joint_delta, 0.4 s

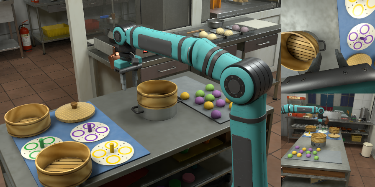R joints -5 2 88 0 90 5, 670 57 175, 0 -1 -100, 0 100 -1, 44. Base. Camera -434 774 736, 75 -52 -42, -59 -81 -4

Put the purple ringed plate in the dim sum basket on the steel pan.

R404530507502465597500 B500500500
